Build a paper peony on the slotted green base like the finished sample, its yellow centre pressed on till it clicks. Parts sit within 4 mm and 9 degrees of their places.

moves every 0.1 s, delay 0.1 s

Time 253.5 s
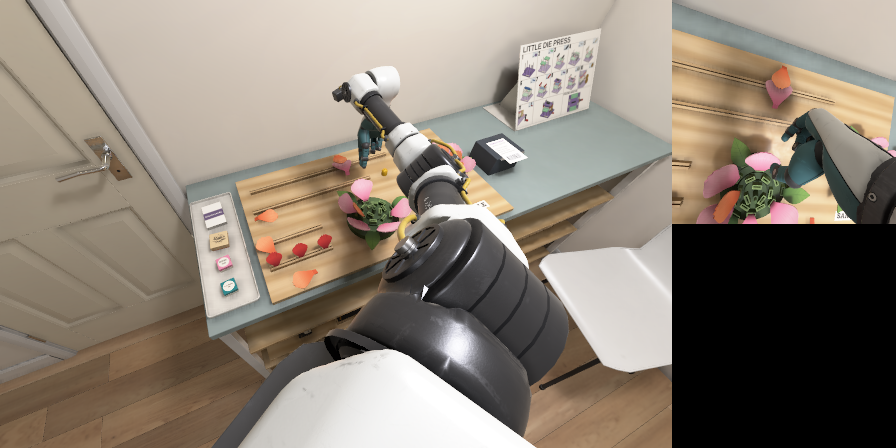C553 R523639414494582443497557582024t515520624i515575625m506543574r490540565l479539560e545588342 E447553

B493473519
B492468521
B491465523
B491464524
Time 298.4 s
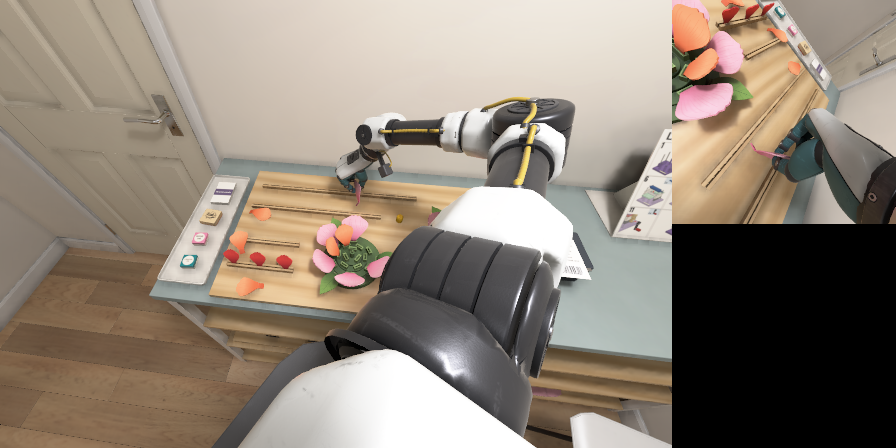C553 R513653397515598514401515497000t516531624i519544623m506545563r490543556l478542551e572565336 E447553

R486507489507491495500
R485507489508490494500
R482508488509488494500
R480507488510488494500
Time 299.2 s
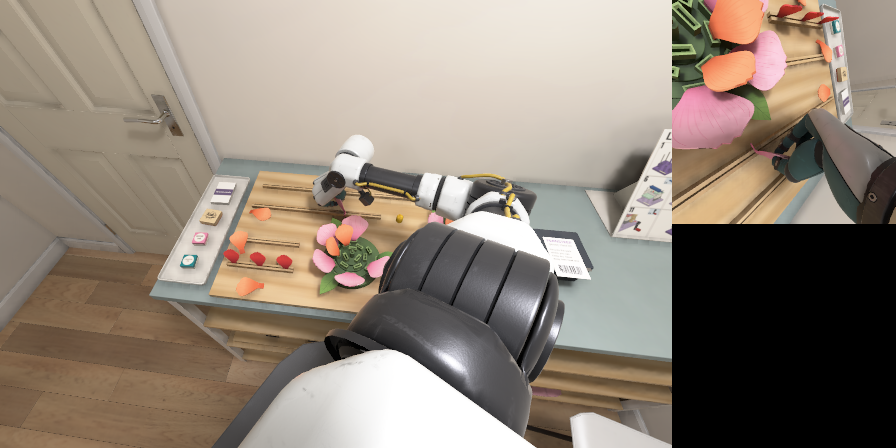C553 R498660390517585549414537466000t516531624i519544623m506545563r490543556l478542551e568596324 E447553

R476504491520469497500
R475502492519470499500
R476501493517471500500t502505499i500496499
R477499494516473502500
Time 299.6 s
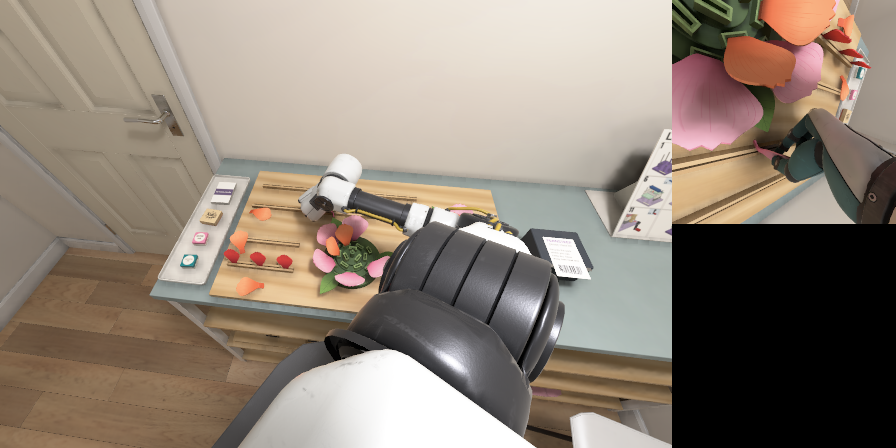C553 R488660388493569572434551445000t517531624i518545623m506545563r490543556l478542551e565606317 E447553

R478497495515475503500t501506499i500495498l501500501
R478495496513477504500t501507498m500500501
R478494496512478505500
R479493497510480505500t501508498
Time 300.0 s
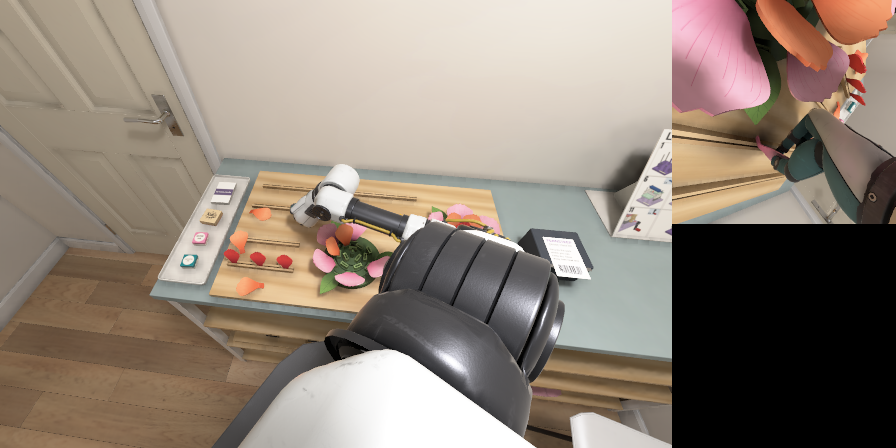C553 R478659387464553577451559436000t517531624i518544623m506545564r490543556l478542551e564608315 E447553

R480492497509482505500t501510498i501494498
R480490497508484506500t501511497i502492496m500500499
R481490497507486506500t501509498i501493497l500500499
R482490498506488505500t501510497i500490495
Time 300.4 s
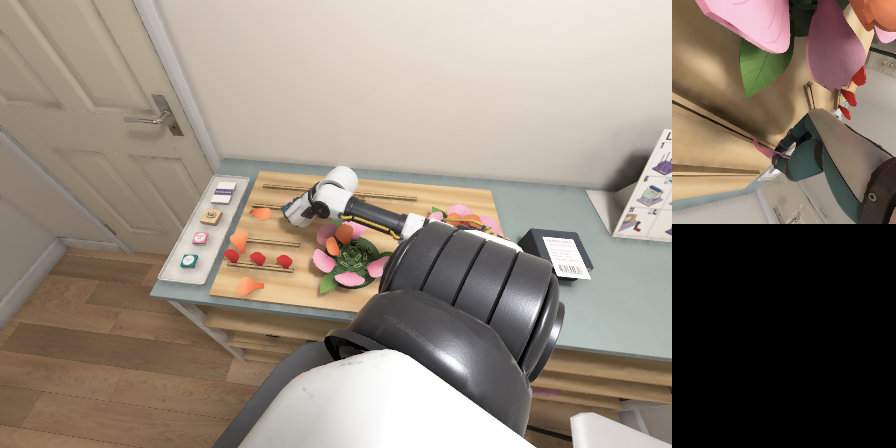C553 R469655385443541572461564433000t517532624i521545624m506545563r490543556l478542551e563608315 E447553

R484490498506489505500t501511497i499488494
R485490497505490505500t501506498i501494497
R487490498504492504500i501495498
R489491498503493503500
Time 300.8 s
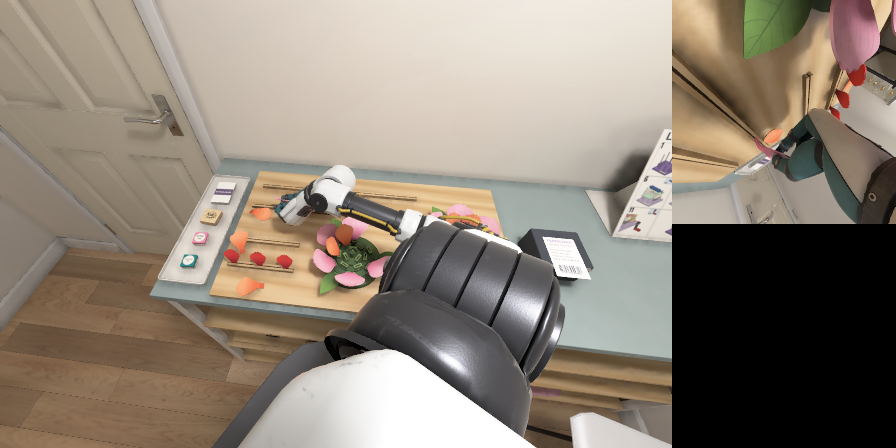C553 R463651385431531566466566433000t517532624i518545624m506545563r490543556l478542551e561608317 E447553

R491493498502495503500t501505499l501500501
R493494498502496502500
R495495499m500500501
hold
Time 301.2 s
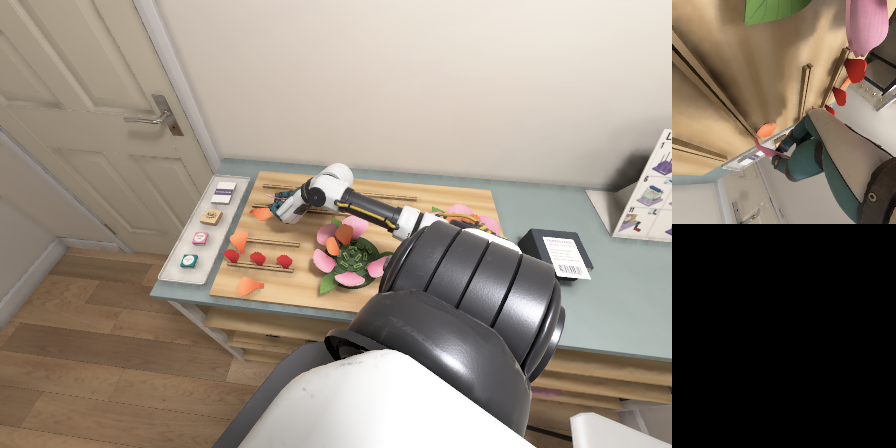C553 R460649384427528562468567433000t517531624i518545624m506545563r490543556l478542551e560608318 E447553

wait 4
R499499499
hold
hold
R499486499
R500474498
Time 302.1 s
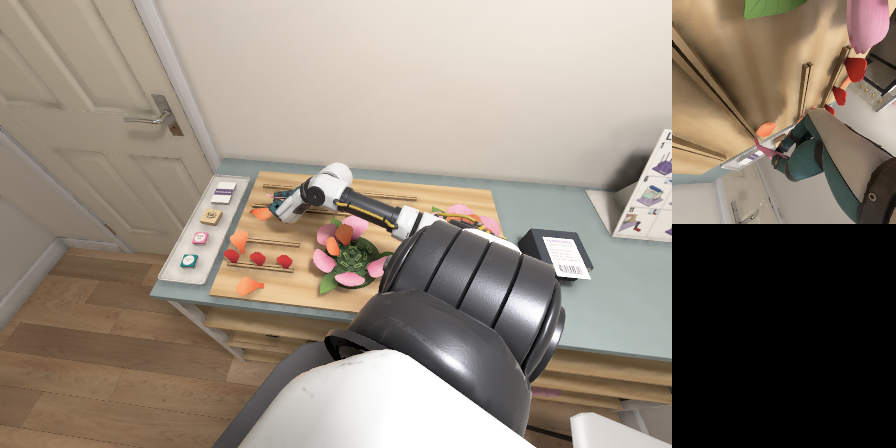C553 R460647384427528562468567433000t517531624i518545624m506545564r490543556l478542551e561607318 E447553

R500467498
R499468497
R498479498
hold
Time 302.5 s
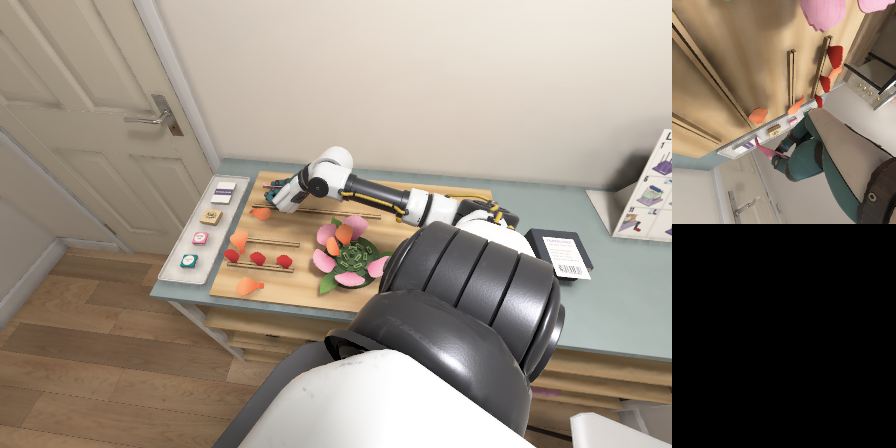C553 R460636384427528562468567433000t517531624i518545624m506545564r490543556l478542551e565599324 E447553

R499498499
hold
hold
B498499500
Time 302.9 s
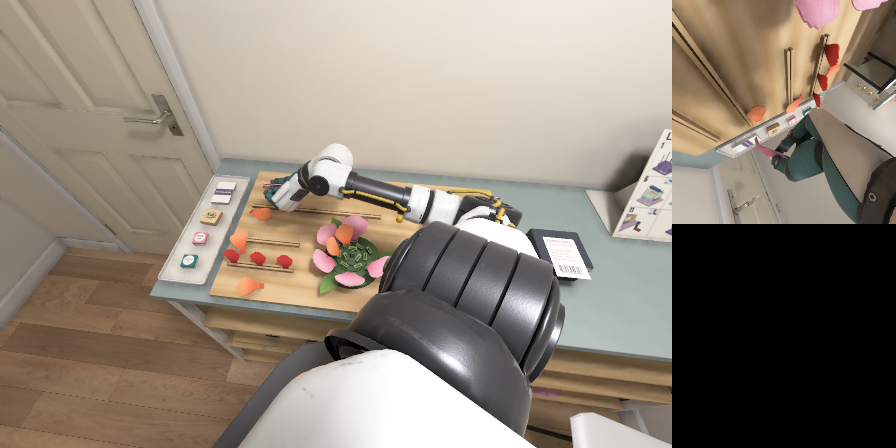C553 R460636383427528562468567433000t517531624i518545624m506545564r490543556l478542551e566599324 E447553

B493496500
R500498499 B486492500
B479488500
B473484500
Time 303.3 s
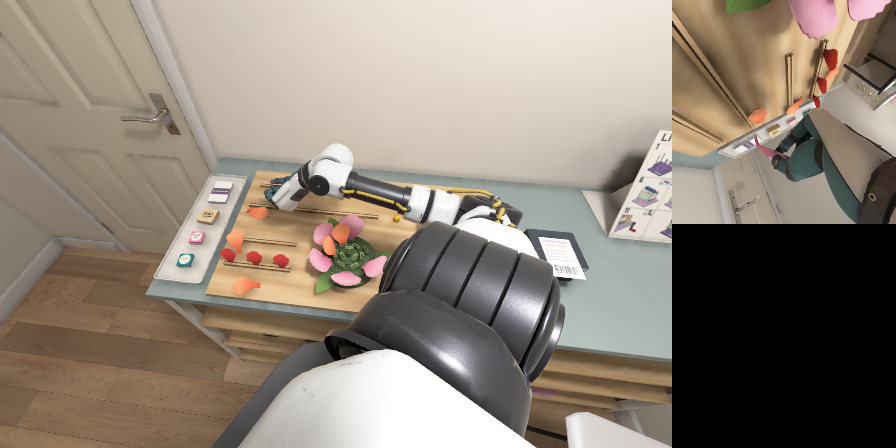C553 R461636384427528562468567433000t517531624i518545624m506545564r490543556l478542551e568598324 E447553

B468481500
B465479499
B463478499
B462477500
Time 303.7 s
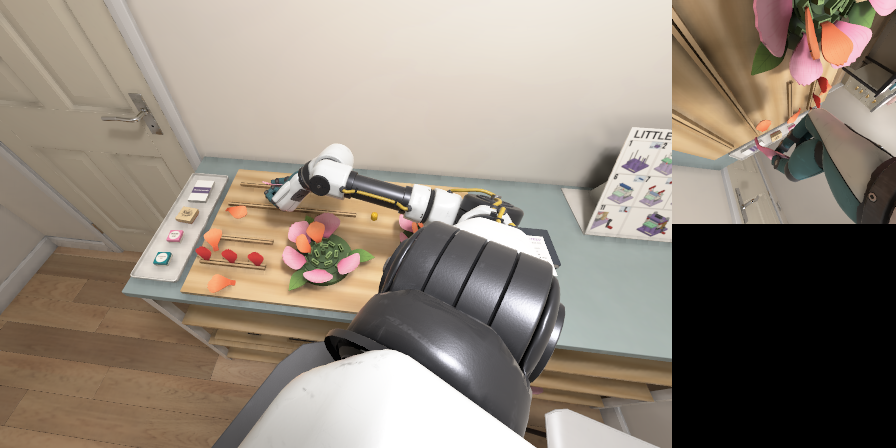C553 R460636384427528562468567433000t517531624i518545624m506545564r490543556l478542551e566598324 E447553

B463478500
B465480500
B469482500
B474484500
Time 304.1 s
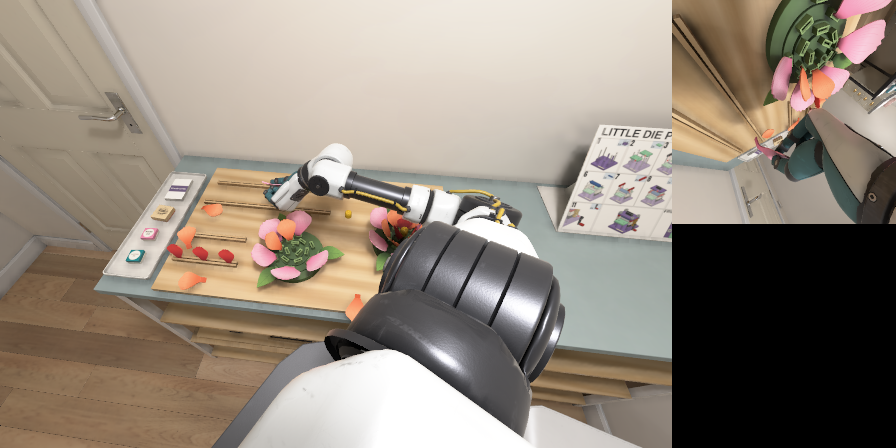C553 R459636384427528562468567433000t517531624i518545624m506545564r490543556l478542551e565599324 E447553

B480488500
B487492500
hold
hold
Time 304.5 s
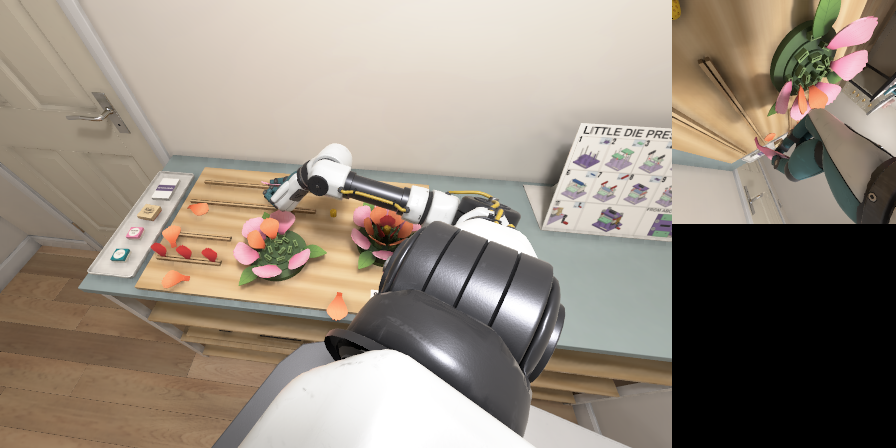C553 R458636384427528562468567433000t517531624i518545624m506545564r490543556l478542551e563599324 E447553

hold
hold
hold
hold
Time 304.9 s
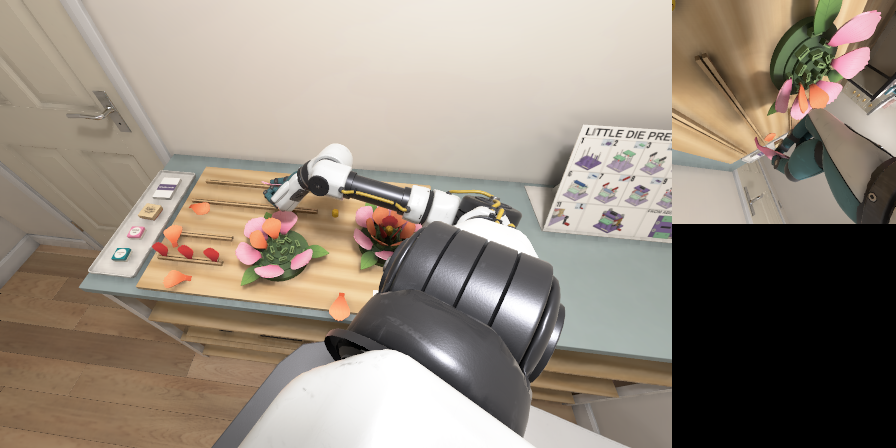C553 R460636383427528562468567433000t517531624i518545624m506545564r490543556l478542551e566599324 E447553

hold
hold
hold
R503500499494506497500
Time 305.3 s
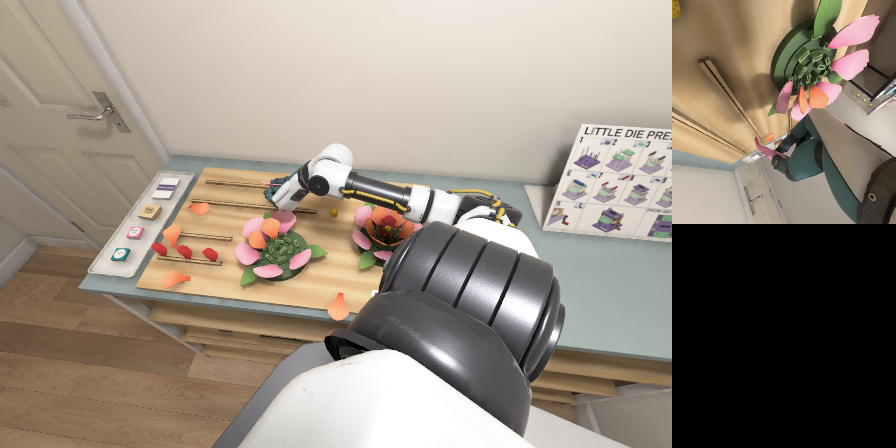C553 R460636384427528562468567433000t517531624i518545624m506545564r490543556l478542551e566598324 E447553

R508501499487513494500
R512501499483518491500
R514502499481521490500
R515502497481523490500
